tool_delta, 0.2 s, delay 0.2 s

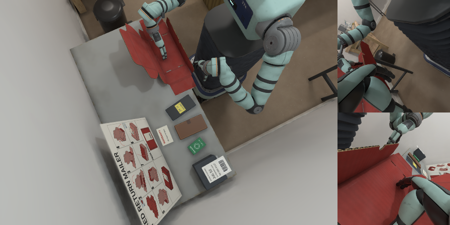R -43 968 526, 0 100 -2, 42 -2 -91, 81, tips 12 -22 97, 18 98 99, 2 101 97. L 168 947 378, -6 97 -24, 45 -19 -87, 72, tips 13 3 104, 18 -81 105, 4 -82 106. Base. Camera 1772, 0 98 18, 100 0 0

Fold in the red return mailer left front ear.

R500499512501501500500t501507503i500498501m501497502 L497501503499498500503t500502500i500498500m500498500 B500500500
